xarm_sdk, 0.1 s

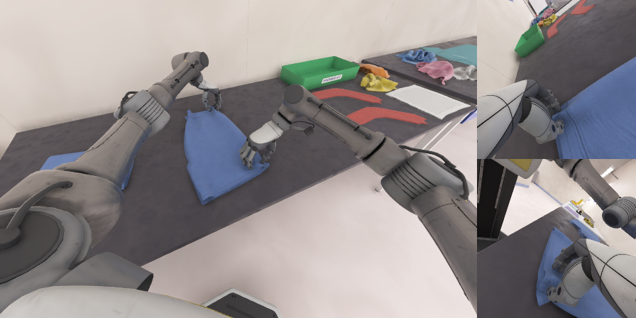R 556 115 21, -9 9 -99, -70 70 12, 37, tips 15 27 133, 25 79 135, 7 80 135, -11 80 131. L 830 424 21, -8 5 -100, -81 57 9, 18, tips 17 -40 131, 24 -74 134, 7 -75 134, -11 -75 131. Base. Head 20 46. Camera 131 30 485, 65 24 -72, 34 -94 0
right.set_servo_cartesian([556.2, 115.5, 20.7, 172.8, 0.1, -135.0])
right.set_gripper_position(302)
right.move_thumb(14.7, 26.6, 133.2)
right.move_index(24.6, 79.2, 135.1)
right.move_middle(6.7, 80.1, 135.1)
right.move_ring(-11.3, 80.4, 131.2)
left.set_servo_cartesian([829.7, 423.7, 21.5, 174.7, -0.3, -125.2])
left.set_gripper_position(147)
left.move_thumb(17.1, -40.0, 130.9)
left.move_index(24.2, -73.6, 134.3)
left.move_middle(6.5, -74.6, 133.9)
left.move_ring(-11.2, -75.3, 131.2)
base.move(0.0, 0.0, 0.0)
head.move(20.0, 45.8)

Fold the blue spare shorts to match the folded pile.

right.set_servo_cartesian([561.4, 110.4, 16.8, 172.6, 0.1, -135.1])
right.set_gripper_position(379)
right.move_thumb(12.7, 17.6, 134.2)
right.move_index(24.6, 80.6, 135.1)
right.move_middle(6.7, 81.2, 135.1)
right.move_ring(-11.1, 81.0, 131.0)
left.set_servo_cartesian([833.1, 421.1, 20.0, 174.5, -0.4, -125.0])
left.set_gripper_position(191)
left.move_thumb(15.6, -35.3, 132.4)
left.move_index(24.2, -75.6, 134.8)
left.move_middle(6.5, -73.6, 134.9)
left.move_ring(-11.2, -71.3, 131.2)
base.move(0.0, -0.1, 0.0)
